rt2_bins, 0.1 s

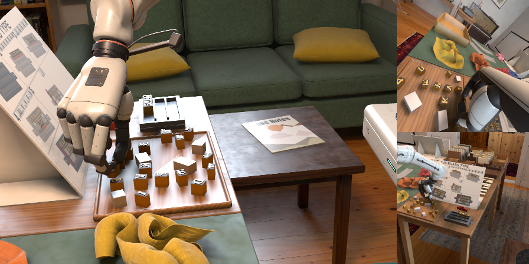R 691 136 32, 0 0 -100, 27 96 0, 5, tips 24 47 155, 25 85 156, 9 62 97, -14 57 88, -30 57 79. Camera 503 997 474, 4 -91 -40, -100 -2 -5

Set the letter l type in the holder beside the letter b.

0 127 123 135 126 129 123 255 128 128 128 128 128 128 128 128 127 128 128 127 128 128 127
